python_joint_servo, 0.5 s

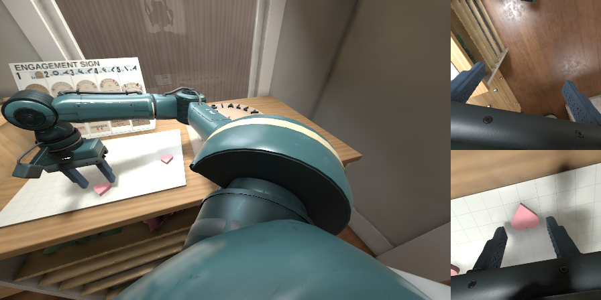R joints 83 46 -73 99 87 -103 107, 474 -221 861, -1 -1 -100, 82 57 -1, 57. L joints 154 33 -120 91 -40 102 -131, 378 175 1136, 0 0 -100, 0 100 0, 110. Torso joints 256. Base. Head -72 40. Camera 56 -81 1193, 24 -73 -64, -95 -31 0
right.servo_j([1.442, 0.799, -1.276, 1.727, 1.511, -1.794, 1.874])
right.gripper.move(0.057)
left.servo_j([2.691, 0.582, -2.091, 1.588, -0.690, 1.773, -2.294])
left.gripper.move(0.110)
torso.move(0.256)
base.move(0.000, 0.000, 0.000)
head.move(-1.253, 0.701)

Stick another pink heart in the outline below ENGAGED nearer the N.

right.servo_j([1.407, 0.806, -1.288, 1.741, 1.485, -1.761, 1.874])
